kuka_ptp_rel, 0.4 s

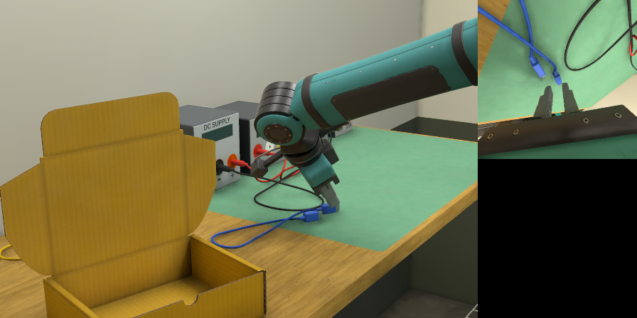R joints -13 -16 128 -37 78 143, 460 -30 890, 6 -60 -80, 86 -37 34, 20. Base. Camera -362 971 1340, 70 -66 -28, -69 -72 -2

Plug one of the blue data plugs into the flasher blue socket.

PTP_REL {A1 0.65, A2 0.84, A3 0.67, A4 -0.34, A5 -1.30, A6 0.93}
